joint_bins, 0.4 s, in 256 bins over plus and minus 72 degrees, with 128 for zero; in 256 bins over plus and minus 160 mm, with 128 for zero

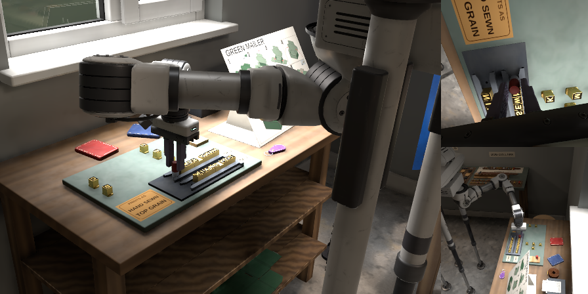R joints -54 94 104 118 93 76 -161, 666 -25 62, 0 0 -100, 99 13 0, 23. Torso joints 615. Base. Camera -117 678 618, 60 -67 -44, -73 -68 3

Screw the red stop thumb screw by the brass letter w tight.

128 128 128 128 128 128 128 0 128 128 128 128
